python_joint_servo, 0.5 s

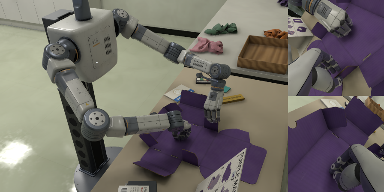R joints 60 25 -84 75 100 -54 -55, 513 -14 14, -8 1 -100, -5 100 1, 0, tips 14 46 114, 22 42 123, 4 43 122, -12 48 120, -28 53 109. L joints 54 20 -46 64 70 -81 -72, 633 124 80, 15 14 -98, 9 98 16, 13, tips 15 -35 123, 21 -62 125, 4 -64 125, -13 -63 122, -28 -65 109. Torso joints 720. Base. Camera 946 -924 964, -45 68 -57, 86 51 -7
right.servo_j([1.054, 0.437, -1.469, 1.313, 1.741, -0.948, -0.954])
right.gripper.move(0.000)
right.move_thumb(0.014, 0.046, 0.114)
right.move_index(0.022, 0.042, 0.123)
right.move_middle(0.004, 0.043, 0.122)
right.move_ring(-0.012, 0.048, 0.120)
right.move_little(-0.028, 0.053, 0.109)
left.servo_j([0.938, 0.352, -0.797, 1.110, 1.227, -1.408, -1.257])
left.gripper.move(0.013)
left.move_thumb(0.015, -0.035, 0.123)
left.move_index(0.021, -0.062, 0.125)
left.move_middle(0.004, -0.064, 0.125)
left.move_ring(-0.013, -0.063, 0.122)
left.move_little(-0.028, -0.065, 0.109)
torso.move(0.720)
base.move(0.000, 0.000, 0.000)

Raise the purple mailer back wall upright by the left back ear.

right.servo_j([1.029, 0.422, -1.475, 1.270, 1.749, -0.949, -0.987])
right.gripper.move(0.004)
right.move_thumb(0.010, 0.034, 0.118)
right.move_index(0.026, 0.052, 0.126)
right.move_middle(0.001, 0.053, 0.128)
right.move_ring(-0.012, 0.051, 0.122)
right.move_little(-0.028, 0.054, 0.109)
left.servo_j([0.927, 0.335, -0.802, 1.064, 1.221, -1.380, -1.290])
left.gripper.move(0.010)
left.move_thumb(0.015, -0.037, 0.124)
left.move_index(0.021, -0.056, 0.125)
left.move_middle(0.004, -0.057, 0.125)
left.move_ring(-0.013, -0.057, 0.122)
left.move_little(-0.028, -0.060, 0.109)
torso.move(0.719)
